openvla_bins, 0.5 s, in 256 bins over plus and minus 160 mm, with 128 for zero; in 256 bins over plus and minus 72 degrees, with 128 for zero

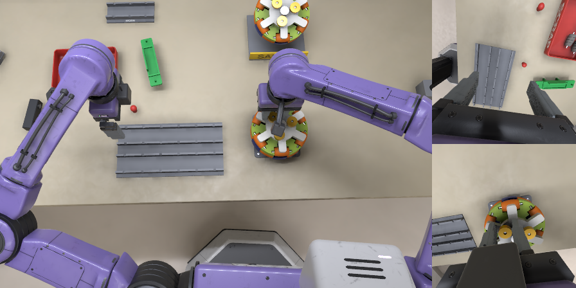R 140 -75 926, 0 28 96, 100 -2 1, 32. L -216 -69 840, 0 29 96, -3 -96 29, 94. Base. Camera 963, 0 -29 -96

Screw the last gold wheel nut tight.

125 129 128 128 116 86 86 128 128 128 128 128 128 255 128 128 128
